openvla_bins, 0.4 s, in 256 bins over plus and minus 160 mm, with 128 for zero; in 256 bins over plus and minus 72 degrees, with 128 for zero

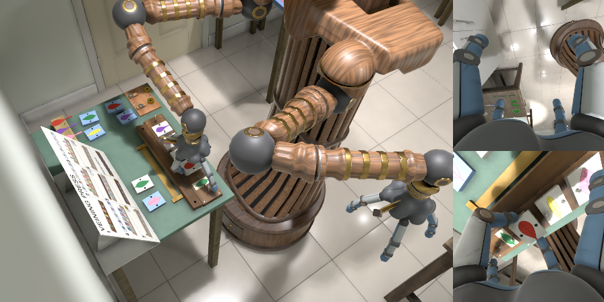R -134 49 1560, -10 51 85, 75 -53 40, 65, tips 0 -43 178, 137 0 165, 0 42 179, -137 0 164. L 456 194 1154, -5 56 83, -95 -29 13, 195, tips 0 110 179, 110 0 179, 0 -110 179, -110 0 179. Camera 1383, 6 -56 -83

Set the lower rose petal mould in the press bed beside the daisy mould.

128 131 132 128 128 128 66 128 128 128 128 128 128 128 128 128 128 128 128 128 128 128 128 128 128 255 128 128 128 128 128 128 128 128 128 128 128 128
